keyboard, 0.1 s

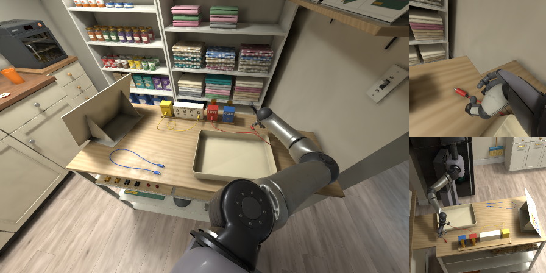R 305 562 578, -27 89 36, 93 15 34, 12, tips 15 22 90, 14 57 91, 6 37 63, -9 34 56. Base. Head -58 49. Camera 1472, 0 75 66, 100 0 0

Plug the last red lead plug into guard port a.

> d1 f5 w1
